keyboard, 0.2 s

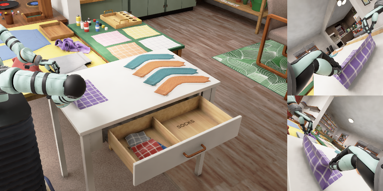R -351 903 1372, -6 83 55, 36 -50 79, 0, tips 12 37 105, 19 41 105, 2 39 106. L -490 901 1585, 48 87 -15, -88 47 -11, 0, tips 13 -35 105, 20 -42 105, 4 -42 105. Base. Camera 1853, 1 55 84, 100 -2 0

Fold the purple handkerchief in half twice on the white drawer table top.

R> d16 r10 w10 k3 e1 j4 L> d17 r9 w10 k3 j5
